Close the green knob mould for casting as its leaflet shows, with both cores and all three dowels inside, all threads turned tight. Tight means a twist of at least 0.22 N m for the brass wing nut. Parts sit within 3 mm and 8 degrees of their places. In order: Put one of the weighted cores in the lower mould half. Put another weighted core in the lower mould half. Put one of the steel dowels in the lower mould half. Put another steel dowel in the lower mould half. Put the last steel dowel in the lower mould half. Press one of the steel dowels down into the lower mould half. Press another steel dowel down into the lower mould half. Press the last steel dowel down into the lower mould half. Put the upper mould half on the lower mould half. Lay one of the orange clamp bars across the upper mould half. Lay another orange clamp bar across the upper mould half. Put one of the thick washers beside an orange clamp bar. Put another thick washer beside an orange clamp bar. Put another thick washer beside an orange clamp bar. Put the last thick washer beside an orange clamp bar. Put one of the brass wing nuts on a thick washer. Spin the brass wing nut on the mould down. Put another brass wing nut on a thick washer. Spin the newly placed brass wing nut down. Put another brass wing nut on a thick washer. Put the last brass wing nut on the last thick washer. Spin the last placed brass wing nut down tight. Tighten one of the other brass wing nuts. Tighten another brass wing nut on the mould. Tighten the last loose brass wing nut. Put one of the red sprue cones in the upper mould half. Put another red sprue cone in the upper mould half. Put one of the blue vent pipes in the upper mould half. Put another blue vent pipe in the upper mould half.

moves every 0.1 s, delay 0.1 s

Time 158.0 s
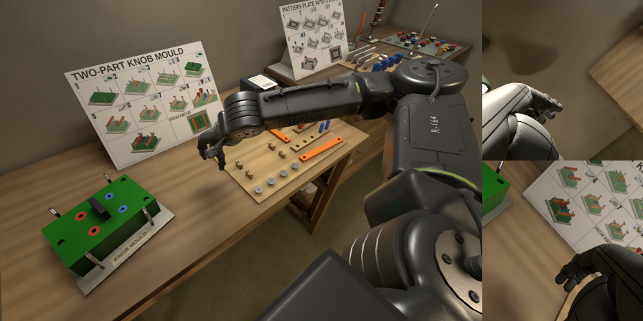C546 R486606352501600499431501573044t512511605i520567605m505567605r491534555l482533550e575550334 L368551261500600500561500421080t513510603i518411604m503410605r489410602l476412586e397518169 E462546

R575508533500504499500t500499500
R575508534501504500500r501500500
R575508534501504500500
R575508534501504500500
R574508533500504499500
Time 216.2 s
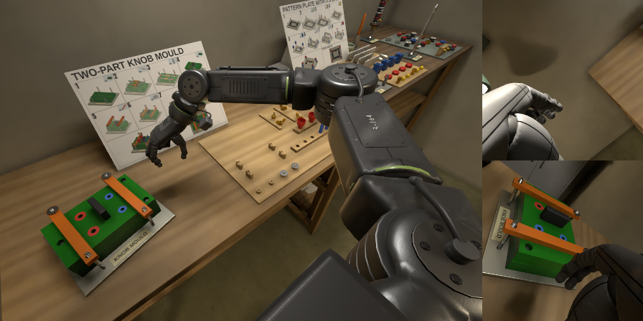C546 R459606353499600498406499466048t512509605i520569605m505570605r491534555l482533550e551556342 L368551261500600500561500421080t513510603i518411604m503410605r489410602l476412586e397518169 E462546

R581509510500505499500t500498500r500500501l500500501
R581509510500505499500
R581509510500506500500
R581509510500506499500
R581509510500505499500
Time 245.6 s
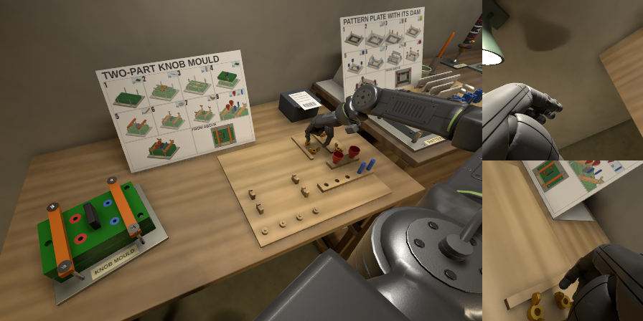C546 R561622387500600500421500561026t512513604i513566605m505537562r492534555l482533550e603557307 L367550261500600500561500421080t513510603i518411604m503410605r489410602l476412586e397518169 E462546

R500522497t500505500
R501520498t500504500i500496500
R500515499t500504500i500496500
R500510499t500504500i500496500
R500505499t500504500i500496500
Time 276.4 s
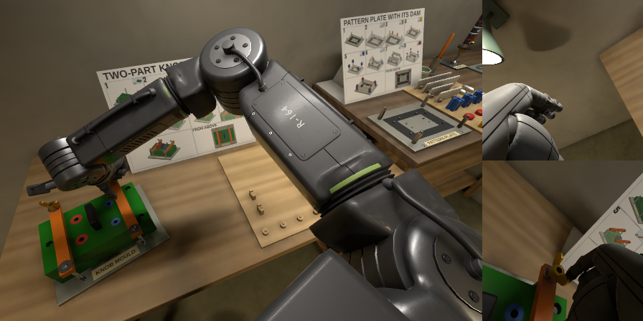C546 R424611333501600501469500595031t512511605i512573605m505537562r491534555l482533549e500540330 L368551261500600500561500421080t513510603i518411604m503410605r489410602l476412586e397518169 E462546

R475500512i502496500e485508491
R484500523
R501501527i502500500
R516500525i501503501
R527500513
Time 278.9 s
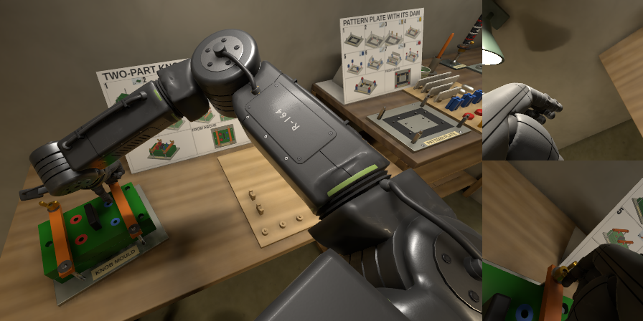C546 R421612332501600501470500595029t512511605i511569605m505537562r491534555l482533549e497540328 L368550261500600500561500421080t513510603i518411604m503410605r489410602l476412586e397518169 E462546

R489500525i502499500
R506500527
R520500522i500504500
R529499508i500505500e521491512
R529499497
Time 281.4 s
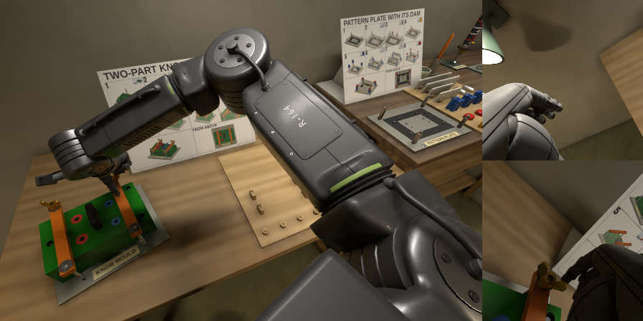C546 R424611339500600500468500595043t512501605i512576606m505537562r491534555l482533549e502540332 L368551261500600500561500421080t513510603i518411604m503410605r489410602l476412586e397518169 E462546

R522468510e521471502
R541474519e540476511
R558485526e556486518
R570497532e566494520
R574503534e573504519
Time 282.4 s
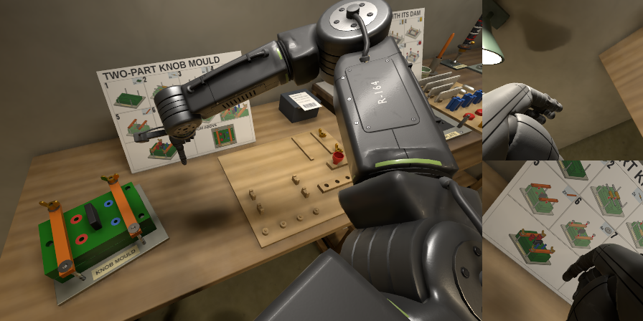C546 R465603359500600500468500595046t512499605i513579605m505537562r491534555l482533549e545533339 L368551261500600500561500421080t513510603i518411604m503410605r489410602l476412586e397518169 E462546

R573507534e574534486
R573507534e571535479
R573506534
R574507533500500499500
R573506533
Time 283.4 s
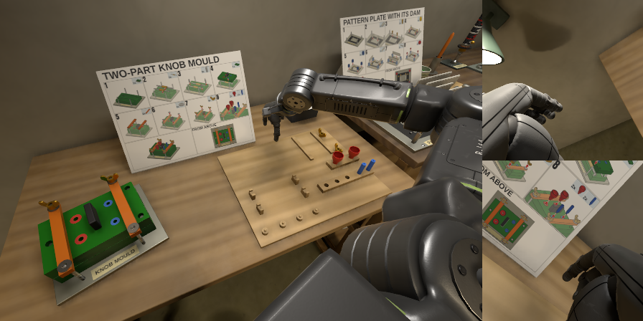C546 R526609387500600499468501595046t512499605i513579605m505537562r491534555l482533549e594556320 L367550261500600500561500421080t513510603i518411604m503410605r489410602l476412586e397518169 E462546

R573506533
R573506533
R571507532
R566510529
R556514526501499499500
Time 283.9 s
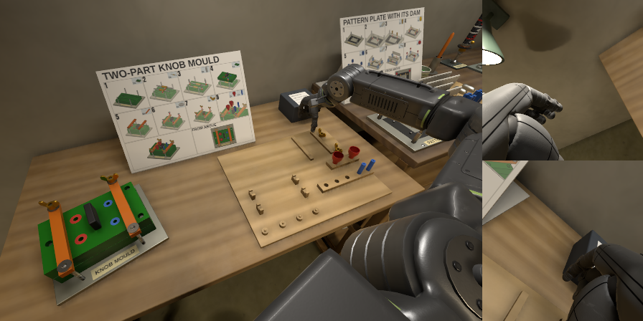C546 R557612401500600499468501595046t512499605i513579605m505537562r491534555l482533549e599559314 L367550261500600500561500421080t513510603i518411604m503410605r489410602l476412586e397518169 E462546

R541519519
R526521512
R513516506
hold
R501502500
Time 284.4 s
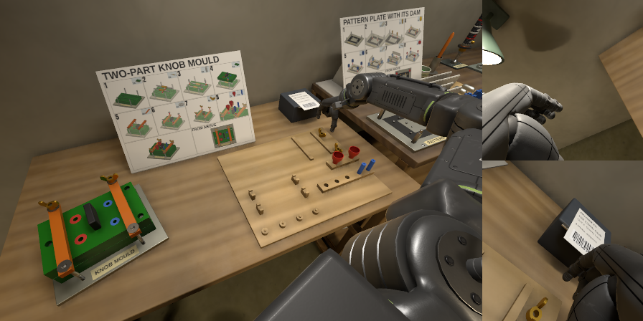C546 R574620409500600499467501594046t512499605i513579605m505537562r491534555l482533549e596558317 L367550261500600500561500421080t513510603i518411604m503410605r489410602l476412586e397518169 E462546

hold
hold
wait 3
R498498498
R498498497
hold
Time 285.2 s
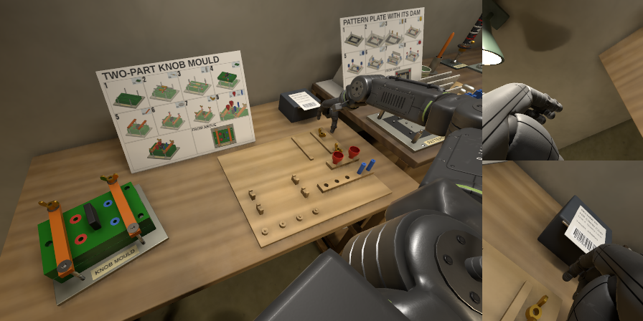C546 R574620409501600499467501594046t512499605i513579605m505537562r491534555l482533549e596558317 L367550261500600500561500421080t513510603i518411604m503410605r489410602l476412586e397518169 E462546

R499499498
hold
hold
R500508500500501501500t500504500i500496500
R501516500501501501500t500505500i500495500
R501521500i500495500
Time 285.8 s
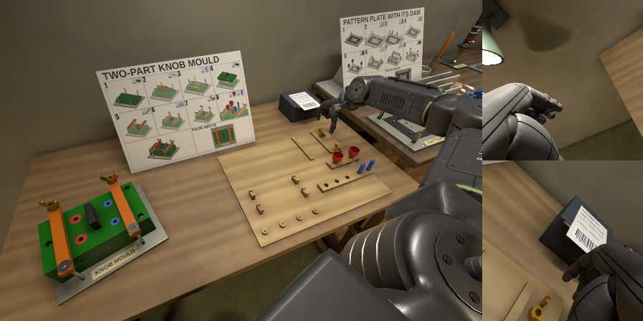C546 R574622409500600499467501595043t512501605i513576605m505537562r491534555l482533549e596558317 L367550261500600500561500421080t513510603i518411604m503410605r489410602l476412586e397518169 E462546

R500519499t500504500i500495500
R500515499t500504500i500495500
R500510499i500495500
Rt500504500i500495500
R500502499i500495500
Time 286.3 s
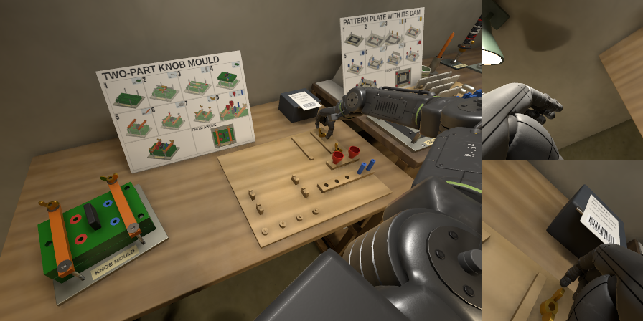C546 R574629409500600500468500595033t512507604i513569605m505537562r491534555l482533549e594559319 L367550261500600500561500421080t513510603i518411604m503410605r489410602l476412586e397518169 E462546

Rt500504500i500495500
Rt500504500i500495500
Rt500504500i500495500
Rt500504500i500499500
Ri500496500
Rt501507499i501492498m500500497r500500497l501500498
R499490498500498500500
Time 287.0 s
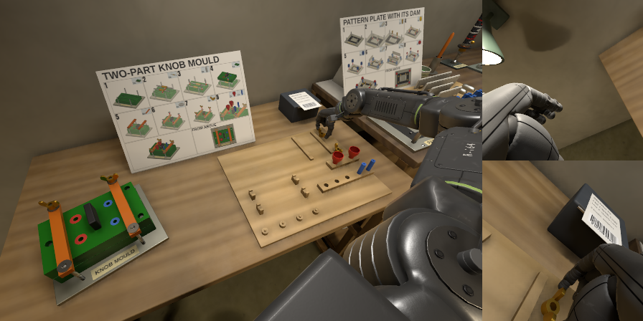C546 R574629409500600500468500595025t512512605i512563606m505537562r491534555l482533549e594559319 L367550261500600500561500421080t513510603i518411604m503410605r489410602l476412586e397518169 E462546

R497476496500495500500t501509499i501491498
R485465488500491500500m500500497r500500498l500500498
R466463475500486500500t500509499r500500498
R448469463500482500500m500500497r500500498l500500498
R437478456500480500500
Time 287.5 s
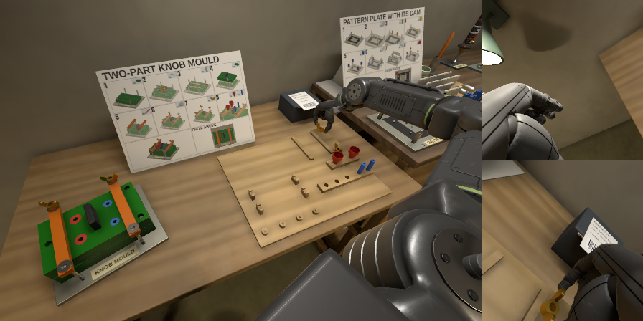C546 R567619405500600500457500590025t513512604i513562605m505537557r491534551l482533546e597559316 L367550261500600500561500421080t513510603i518411604m503410605r489410602l476412586e397518169 E462546

R432485452500479500500i501492499m500500498r500501498l500501498
R430490451500478500500
R430491450499478501500
R430492449499478501500
R431492448499479501500m500501499r500501499
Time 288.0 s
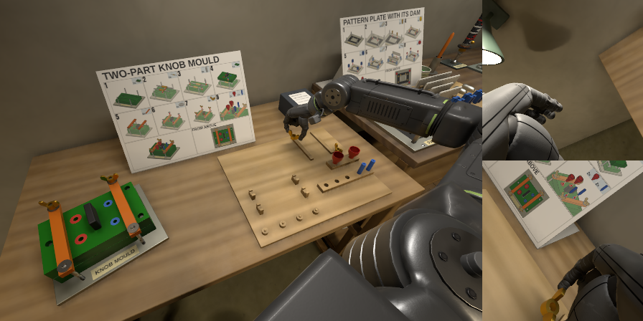C546 R539613386501600501432500574025t512512604i513562605m505537555r491535549l482534544e601559311 L367550261500600500561500421080t513510603i518411604m503410605r489410602l476412586e397518169 E462546

R431492447499479501500
R431492447499479501500
R431492447499478501500
R431492447499478500500
R432492447499478500500e468488531 Le500499500
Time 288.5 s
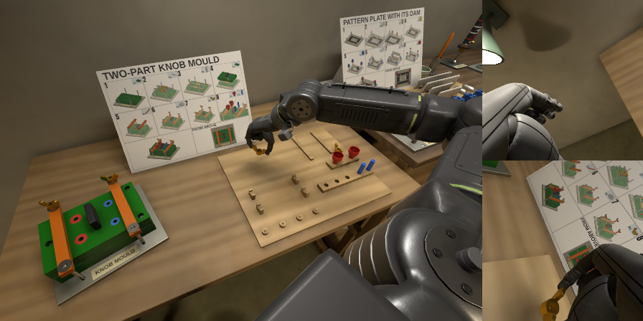C546 R513610367500600501415500553025t512512604i513562605m505538554r492536549l482534544e596557317 L367550261500600500561500421080t513510603i518411604m503410605r489410602l476412586e397518169 E462546

R432492447499479501500e460486534
R433491447499479501500e455482534
R433492446499479501500e449483534
R433492445500478500500e442483533
R433492444500478501500e435484530
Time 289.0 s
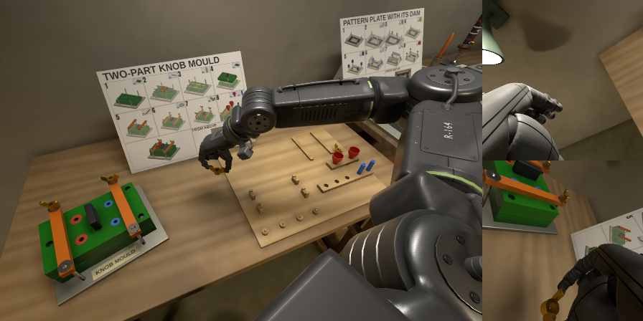C546 R482607344500600500402500522025t512512604i513562605m505538554r492536549l482534544e581552330 L367551261500600500561500421080t513510603i518411604m503410605r489410602l476412586e397518169 E462546

R434492444499479501500e431486526
R434492444499479501500e427488521
R435493444499479500500e422488515
R435493444499479500500e421490509
R435492443499479501500e420493502
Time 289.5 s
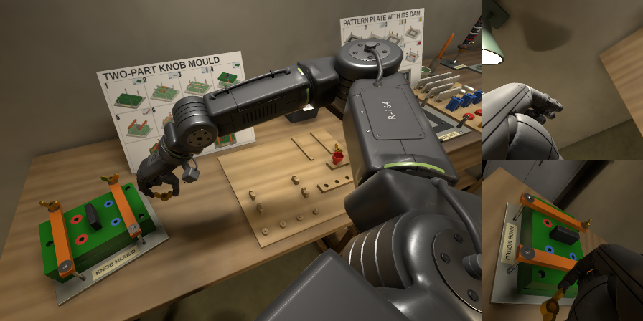C546 R455604322501600501400501491025t512512604i513562605m505538554r492536549l482534544e552546341 L368551261500600500561500421080t513510603i518411604m503410605r489410602l476412586e397518169 E462546

R435492443499479501500e419495495
R435492442500478501500e421499489
R439494445500478501500e424502483
R443498449499479501500
R454506458499479501500
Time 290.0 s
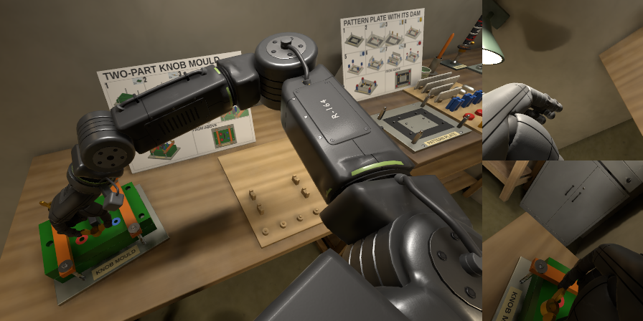C546 R428601300501600501408501461025t512512604i513562605m505538554r492536549l482534544e519543339 L368551261500600500561500421080t513510603i518411604m503410605r489410602l476412586e398518169 E462546

R468515469499479501500
R481517481499483502500
R492513491499489501500
hold
hold
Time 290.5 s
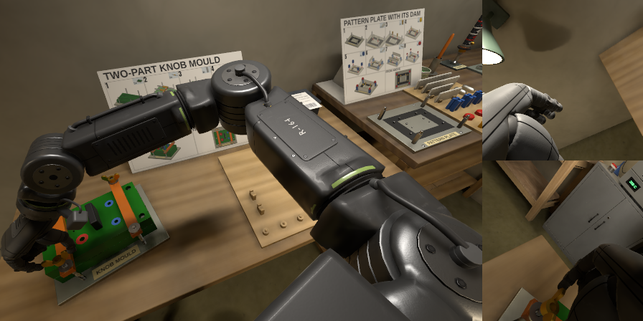C546 R417606290500600500420500440025t512512604i513562605m505538554r492536549l482534544e503551333 L368551261500600500561500421080t513510603i518411604m503410605r489410602l476412586e398518169 E462546

R501499498500500501500
R501499499
hold
hold
R501501500t502509499
R501503500
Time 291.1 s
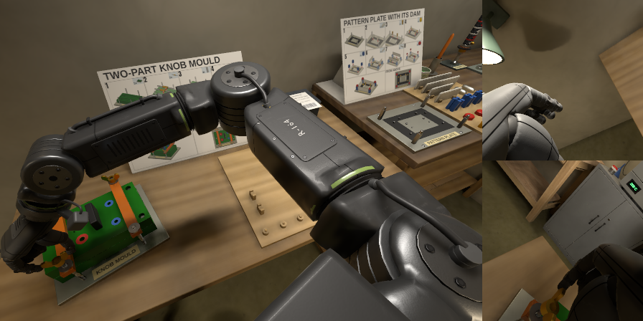C546 R416606290499600500420499440025t512512604i513562605m505538554r492536549l482534544e502552333 L368551261500600500561500421080t513510603i518411604m503410605r489410602l476412586e398518169 E462546

R501506500
R501509500
R501509500
R501507500501501500500
R501504499500507500500
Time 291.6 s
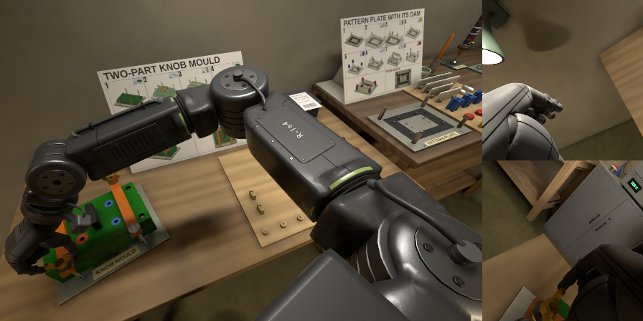C546 R416609290499600500420499440025t514512604i513562605m505538554r492536549l482534544e502554333 L368551261500600500561500421080t513510603i518411604m503410605r489410602l476412586e398518169 E462546

R501501499500516500500e500484499
R501500500500531500500t499508499
R501500500501544500500
R501500500500554500500
R501499501500556501500
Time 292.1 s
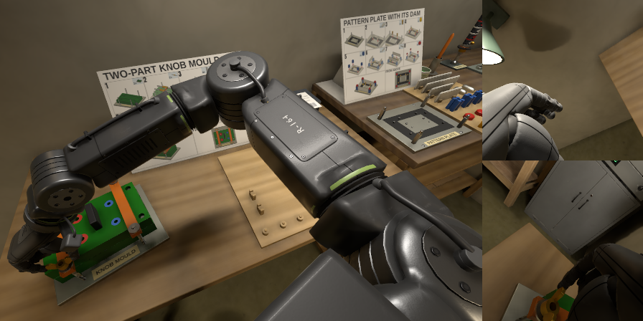C546 R416610290500600501406500466025t512512604i513562605m505538554r492536549l482534544e501547332 L368551261500600500561500421080t513510603i518411604m503410605r489410602l476412586e397518169 E462546

R501498501500544502500t503508500
R501496501
R501496500500510501500
R501497500
hold
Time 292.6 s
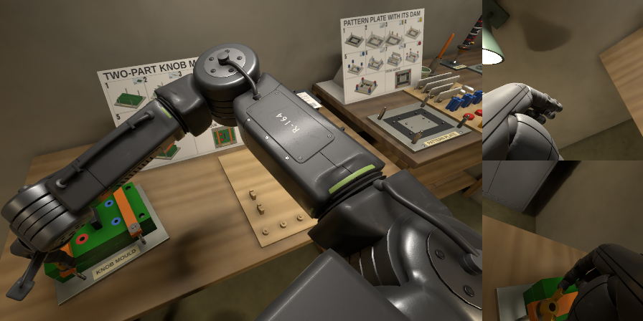C546 R416610290500600501402499519025t512512605i513562605m505538554r492536549l482534544e498544330 L368551261500600500561500421080t513510603i518411604m503410605r489410602l476412586e398518169 E462546

hold
R502498500t501506499i500496499
R503497500500500499500t500501500i500499500
Rt500499500i500501500
Rt500498500i500501500
Rt500497500i500502500
Rt500497500i500502500
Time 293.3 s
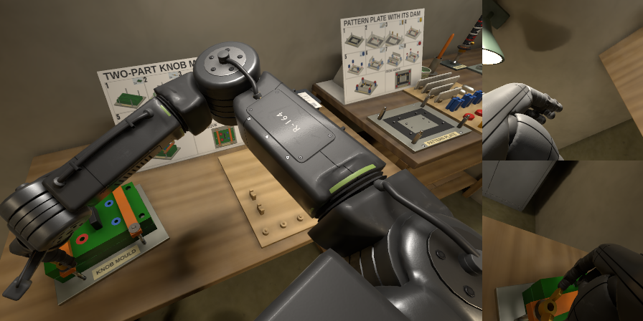C546 R416609290500600501402500519027t512511605i513564605m505538554r492536549l482534544e498544330 L368551261500600500561500421080t513510603i518411604m503410605r489410602l476412586e398518169 E462546

Rt500497500i500505500m500499502r500500502l500500501
Rt500499500m500499504r500499504l501498502
Rm500500505r500500503l501499505
Rt501501500m500500505r500500503
Rm500500504l500500503
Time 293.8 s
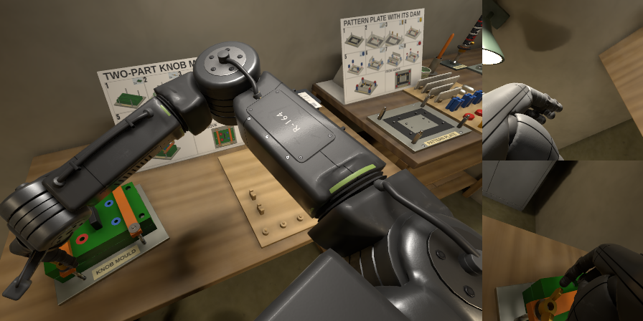C546 R416609290501600501402500519033t512508605i513569605m505537558r492535552l482533547e498544330 L368551261500600500561500421080t513510603i518411604m503410605r489410602l476412586e398518169 E462546

Rt500501500r500500502
Rm500500502l500500501
Rr500499501l500500501
R503500500
Rr500499501
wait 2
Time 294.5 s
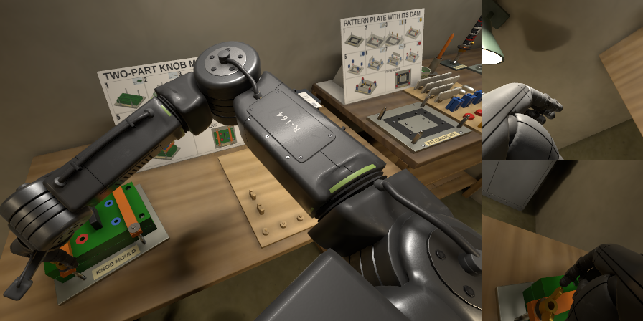C546 R417609290501600501402500519032t513509605i513569605m505537563r492534555l482533550e498544330 L368551261500600500561500421080t513510603i518411604m503410605r489410602l476412586e398518169 E462546

hold
R500499500
R500499501499499501500
R501500505
R504501510
R513502513500500500500
R523504512
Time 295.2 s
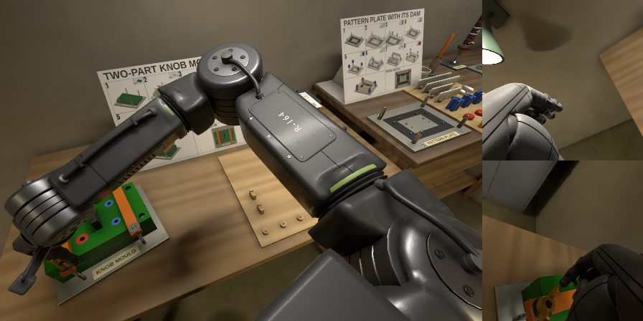C546 R417609292500600500402500519032t513509605i513569605m505537563r492534555l482533550e499544331 L368551261500600500561500421080t513510603i518411604m503410605r489410602l476412586e398518169 E462546

R530504503
R531503492e515498508
R525501481
R516500475
R502500473
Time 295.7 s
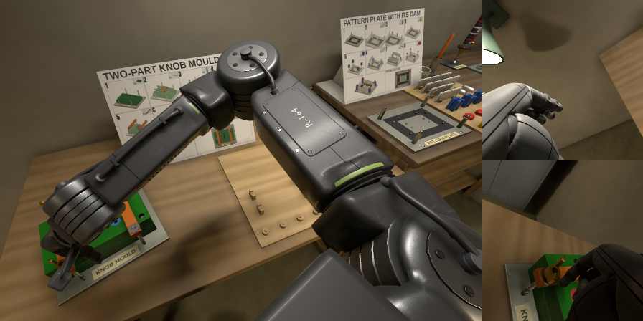C546 R427611292500600500402500519032t513509605i513569605m505537563r492534555l482533550e506545334 L368551261500600500561500421080t513510603i518411604m503410605r489410602l476412586e397518169 E462546

R489500476
R478500485
R474500497
R477500513e492501495
R487500524i500503500e505499503
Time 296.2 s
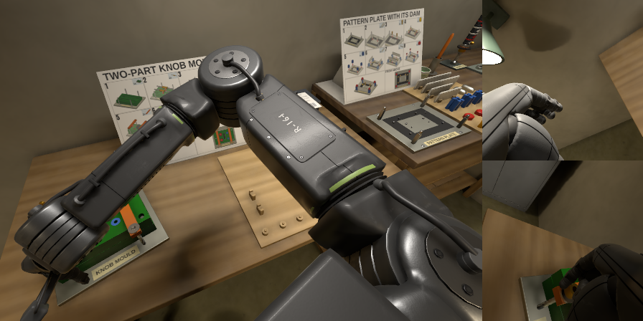C546 R422611284500600500402500519030t513509605i513567605m505537563r492534555l482533550e498546330 L368551261500600500561500421080t513510603i518411604m503410605r489410602l476412586e397518169 E462546

R503500528i500504500e514498508
R516500524e521499512
R526499512i499504500e522498512
R529499499e516498508
R523499485
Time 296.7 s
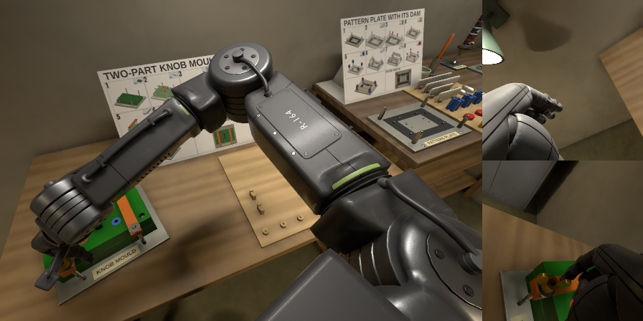C546 R423611293500600500402500519033t513509605i514573605m505537563r492534555l482533550e504545333 L368551261500600500561500421080t513510603i518411604m503410605r489410602l476412586e398518169 E462546

R514500475i499495500
R499500473i500493500
R486500475i502492500
R476500485
R473500499
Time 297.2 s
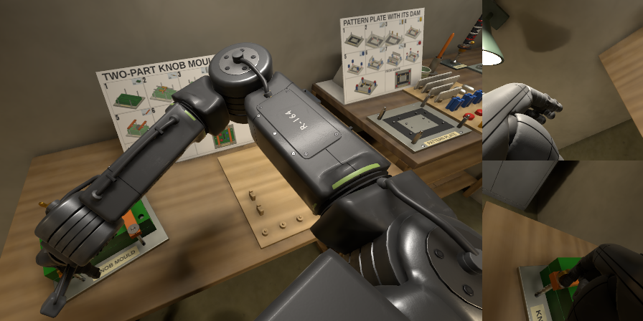C546 R426611285500600500402500520032t512509605i511570605m505537563r492534555l482533550e501545332 L368551261500600500561500421080t513510603i518411604m503410605r489410602l476412586e397518169 E462546

R479501515i502501501
R490500526i501503501e507499504
R506500528i500504501e516497509
R518499522i499504500
R526499509i499504500
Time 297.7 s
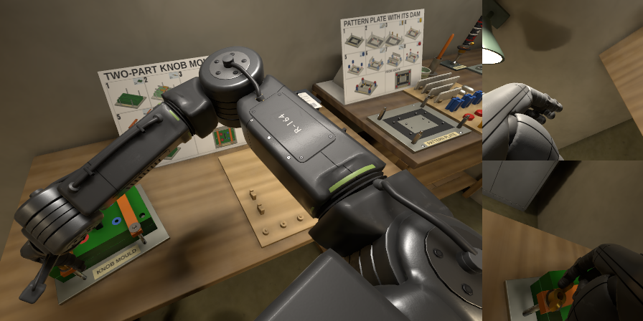C546 R419611290500600500402500519030t513509605i514566606m505537563r492534555l482533550e500546332 L368551261500600500561500421080t513510603i518411604m503410605r489410602l476412586e398518170 E462546

R528499496i498501499
R522500483
R512500474i499495500
R497500473i500493500
R484499476i502492500e475500486
